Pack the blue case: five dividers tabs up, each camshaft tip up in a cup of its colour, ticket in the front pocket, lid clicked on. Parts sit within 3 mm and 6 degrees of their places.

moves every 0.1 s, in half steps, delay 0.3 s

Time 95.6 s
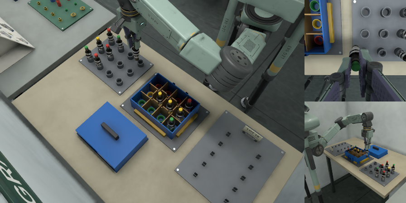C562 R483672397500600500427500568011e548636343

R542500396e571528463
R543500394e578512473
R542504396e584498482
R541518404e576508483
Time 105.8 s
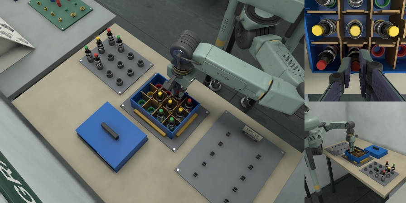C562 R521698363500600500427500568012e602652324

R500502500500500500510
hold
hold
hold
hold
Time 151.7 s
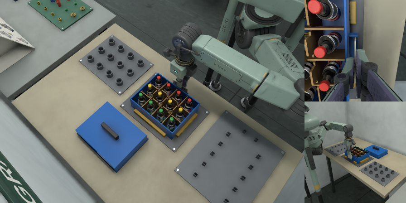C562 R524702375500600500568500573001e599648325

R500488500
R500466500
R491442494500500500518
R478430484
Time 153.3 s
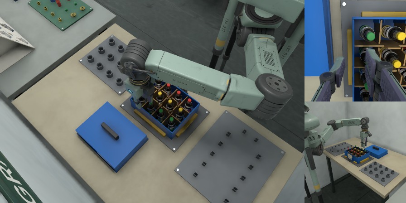C562 R486692349501600501568498573031e572646328

R418522443
R436518457498502502500
R458512471
R482506487
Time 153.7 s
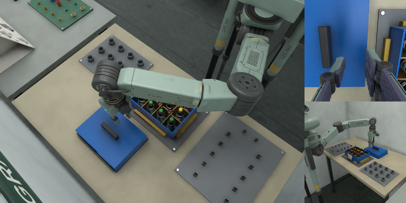C562 R467696336501600501568498573031e556650332

hold
hold
R498522500
R498544500500498502500
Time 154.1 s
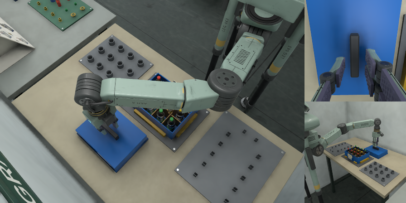C562 R458698330501600501568499573031e546652337

R500552500
R500542500500500500469
R502524500
R500510500
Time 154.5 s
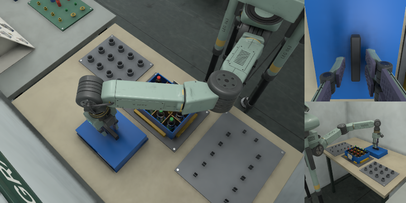C562 R458703330500600500568500573031e547654336

hold
hold
R500486500
R500466500
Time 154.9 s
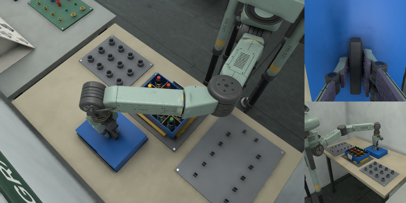C562 R458709330500600500568500573017e547657335

R504434503
R513408508
R533406520
R554414530
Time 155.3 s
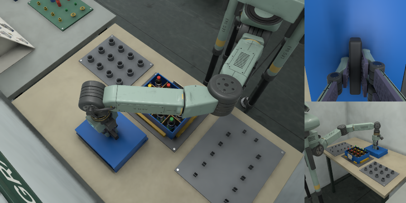C562 R458707330501600500568499573016e547656335

R565422537
R570430540
R579454546
R589478552
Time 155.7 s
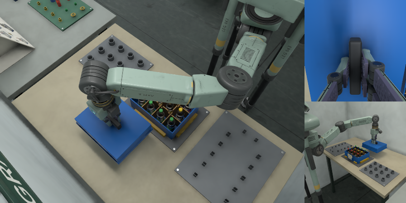C562 R464688333500600500568500573016e553646335

R594494555
R596498555
R596500555
R594500553
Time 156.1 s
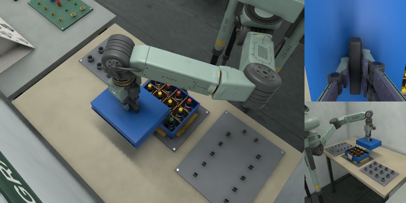C562 R481677343500600499568501573016e567640332

R576500543
R555500534
R530500517
hold
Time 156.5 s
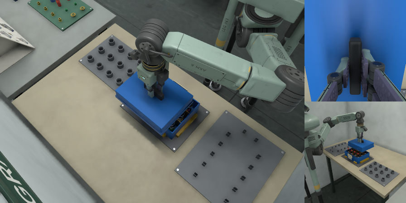C562 R501677354499600499568501573016e585638329

hold
hold
R500536502
R500568502
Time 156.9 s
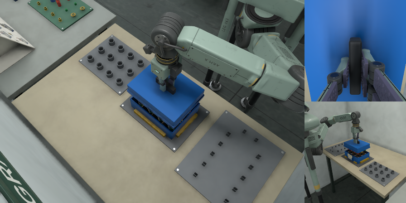C562 R508677358500600500568500573016e591638329

R500566500
R500538500
R502522500
R500516500
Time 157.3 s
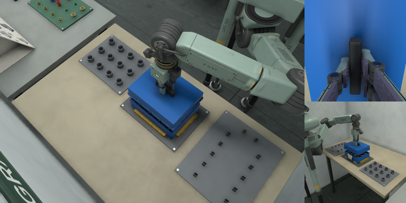C562 R508685359501600500568500573016e591642327

R500512500
R500510500
R500506500
hold
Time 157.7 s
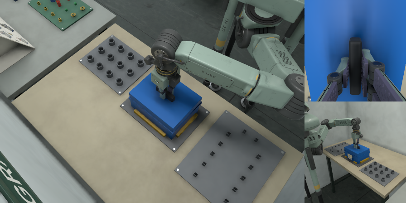C562 R508691358500600500568500573016e591645326

hold
R500514500
R500524500e501518494
R500532500
R500538500
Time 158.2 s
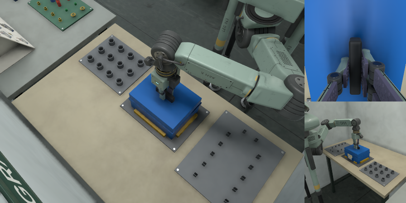C562 R508692358500600500568500573016e591645326

hold
R500534500
R500524500
R500512500
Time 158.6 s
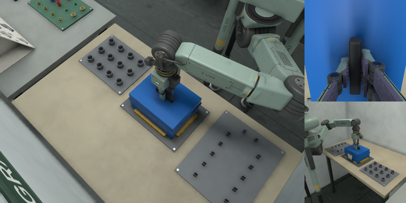C562 R508693358500600499568501573016e591646326

R500508500
hold
hold
R500500500
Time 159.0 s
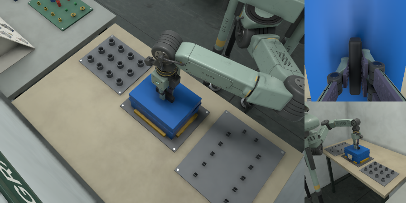C562 R508693358500600500568501573016e591646326

R500494500
hold
hold
R500494500500500500510
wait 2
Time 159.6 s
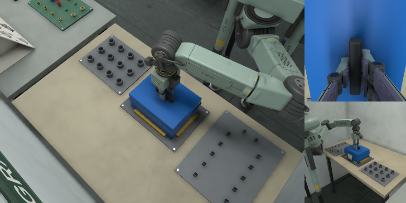C562 R508693358500600500568500573016e591646326

hold
R500494500502500498540
R500478500502500500540
R500454502500500500540
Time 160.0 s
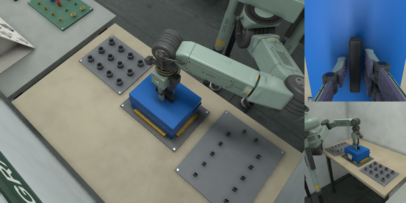C562 R508692358499600499568501573026e591645326

R500430500500500500540
R500414500500500500536
R500410500
R500422500
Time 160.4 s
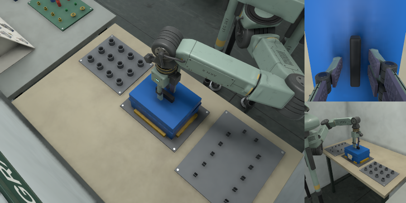C562 R508687358500600500568500573044e591643327

R500442500
R500466500
R500486500
hold
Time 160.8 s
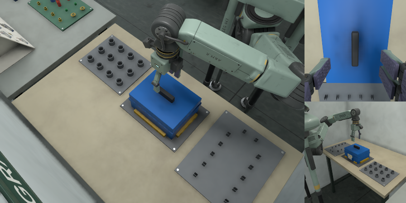C562 R508669359499600500568500573080e590636330

hold
hold
hold
hold
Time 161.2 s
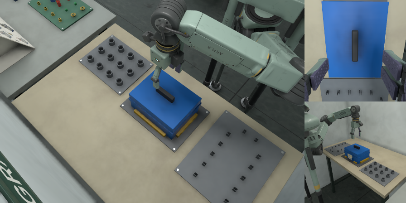C562 R508664359500600500568500573080e589633331

hold
hold
hold
hold
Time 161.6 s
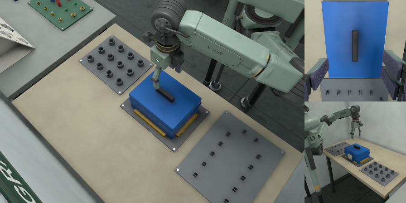C562 R508664359500600500568500573080e589633331

hold
hold
hold
hold
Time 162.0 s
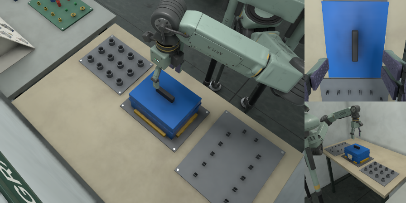C562 R508665359500600500568500573080e589634331

done
